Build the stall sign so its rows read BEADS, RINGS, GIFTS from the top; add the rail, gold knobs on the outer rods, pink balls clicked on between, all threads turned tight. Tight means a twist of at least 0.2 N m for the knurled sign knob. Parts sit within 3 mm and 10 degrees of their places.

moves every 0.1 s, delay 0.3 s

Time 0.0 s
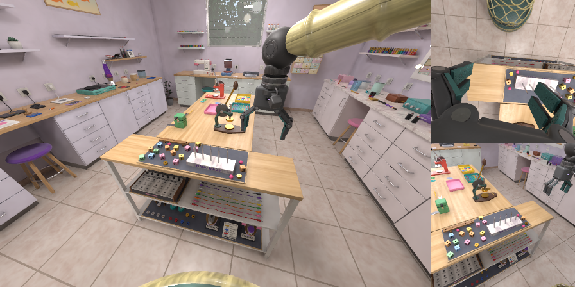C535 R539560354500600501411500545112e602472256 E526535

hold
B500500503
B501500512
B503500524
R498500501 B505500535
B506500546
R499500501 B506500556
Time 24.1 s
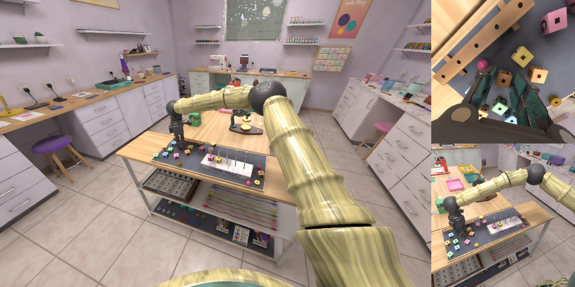C536 R446632431500600500526500403041e542540368 E488536

hold
R499500500500500500460
hold
hold
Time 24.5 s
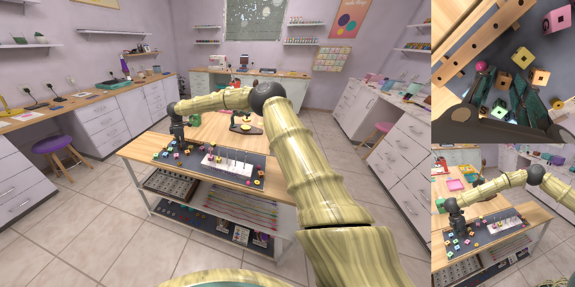C536 R446634431500600500526500403041e542541368 E488536

hold
hold
hold
hold
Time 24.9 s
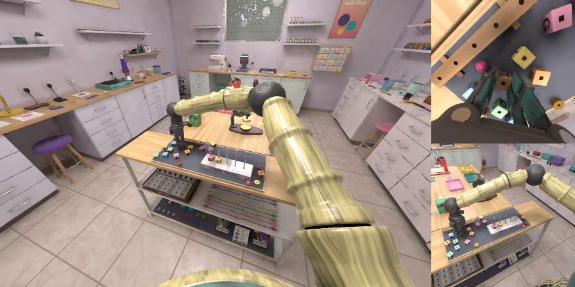C536 R446634431500600500526500403027e542541368 E488536

hold
R502488498500502500500e506496499
R506476496500504500500
R514465492500506500500
R522460487500508500500
R530460482500509500500e536469488
R535462478499509500500e541471486
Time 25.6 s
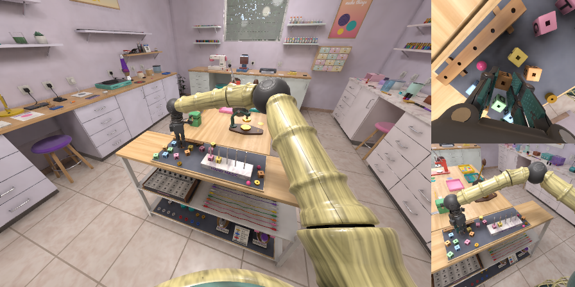C536 R448627429500600500522500402027e544539367 E488536

R539467476499510500500e543472484
R541470475499510499500e544473482
R542473474499510499500e544475481
R543475473499510500500e544478479
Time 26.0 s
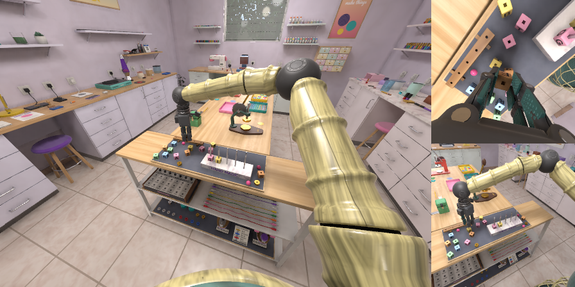C536 R461610421499600501509501400027e558525362 E488536

R544478473499511500500e545481477
R545480472499511499500e545483476
R545482472499511499500e544485475
R545485472499511499500e544488473
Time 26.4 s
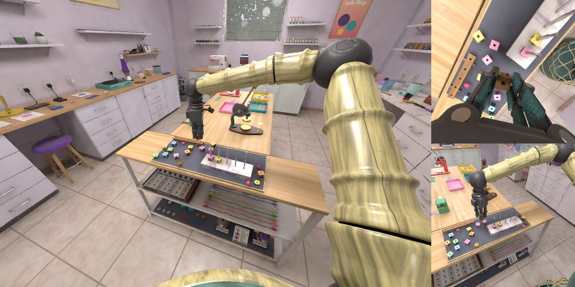C536 R479599410499600501493501400027e578514353 E488536

R544490472499512499500e543492473
R542495474499512499500
R531503481499510500500
R518509489499508500500
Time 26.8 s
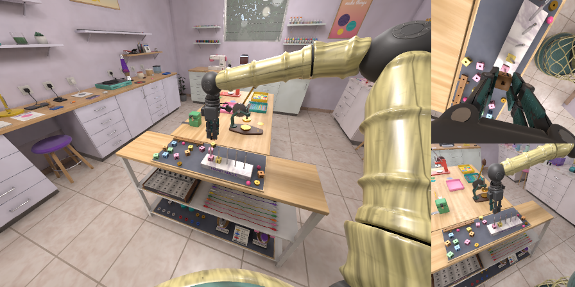C536 R498592398500600501477501403027e598507342 E488536

R508510495499505499500
R502506498
R500502499
hold
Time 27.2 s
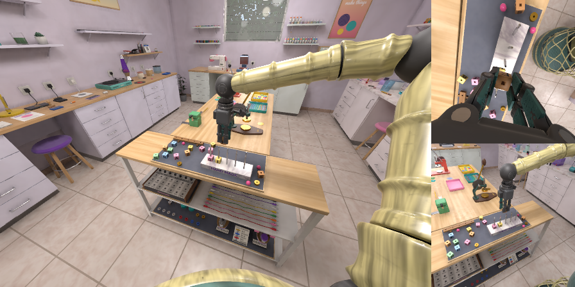C536 R510594391499600500464500407027e611506333 E488536

hold
R506505498
R511510496500499500500
R510511496
R505511498e506507501
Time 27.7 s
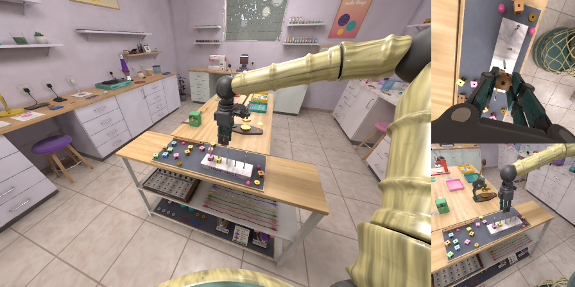C536 R510595390500600500463500407027e611506333 E488536

R501513499e503507504
R500516500e500506505
R500521500e498506506
R500528499e498509508
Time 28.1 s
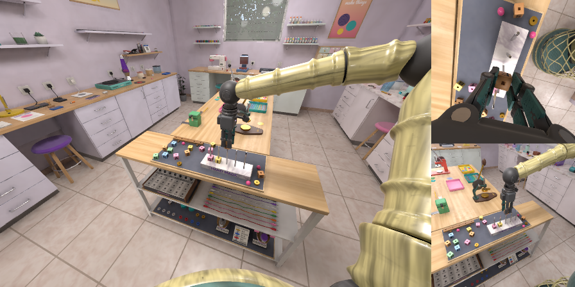C536 R514599389500600500464500407027e614509333 E488536

R500535500e497512511
R500540500e496514512
R500537499e495512511
R499528499e496510509
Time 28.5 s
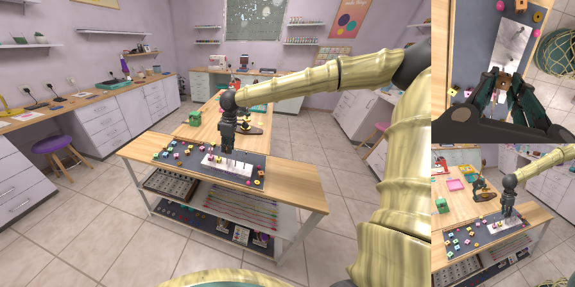C536 R514607389500600500464500407027e614512336 E488536

R499516500
R500508500500500500510
R500502500500500500509
hold
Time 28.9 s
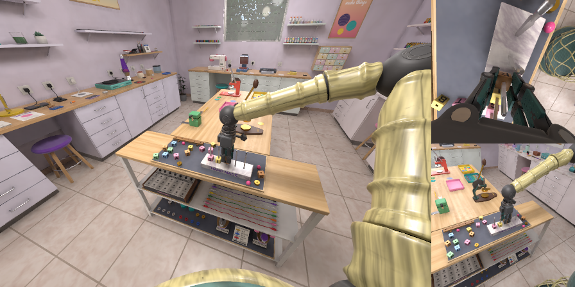C536 R514624389500600500464500407027e612517341 E488536

hold
hold
hold
R500489500501500500504
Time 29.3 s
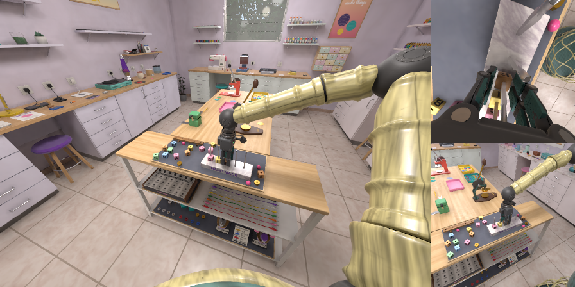C536 R514627389500600500464500407036e611518341 E488536

R500476500
R499460499500500500500e507487488
R498452500e506487487
R496450507500498500500e501486489
R491457514500496500500e492488496
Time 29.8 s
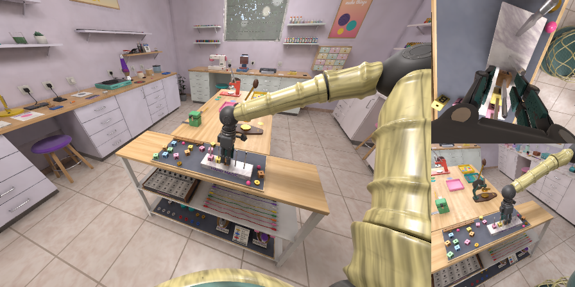C536 R514622389500600501464500407040e612515339 E488536

R481471528500494500500e478494509
R472487540499492500500e466502522
R469503545499492499500e460509528
R470512545500492500500e460513529
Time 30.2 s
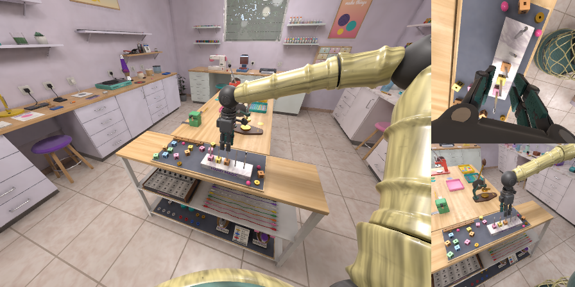C536 R512602392500600501466500406041e613510335 E488536

R472523541501493500500e463518528
R476532535501494500500e468522526
R482542526501495500500e475524522
R488546518501496500500e483524518
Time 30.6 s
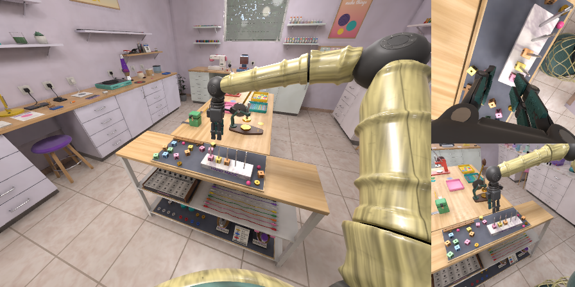C536 R500600410500600499478499403041e597513346 E488536

R494538509501497501500
R498527503
R500514500
R500506499501500500500
